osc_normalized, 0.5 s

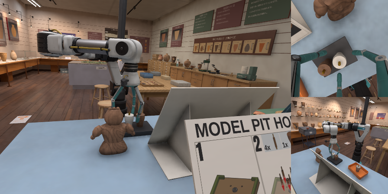R 580 -155 72, 0 1 -100, -94 -34 0, 87, tips 0 -50 199, 43 25 200, -43 25 199. Base. Camera 1210 -425 349, -85 47 -26, 47 88 6

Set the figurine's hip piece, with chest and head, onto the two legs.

[0.133, -0.118, 0.491, -0.002, 0.009, -0.248, 0.00, 0.000, 0.000, 0.000, 0.000, 0.000, 0.000, 0.000, 0.000, 0.000, 0.000, 0.000, 0.000]
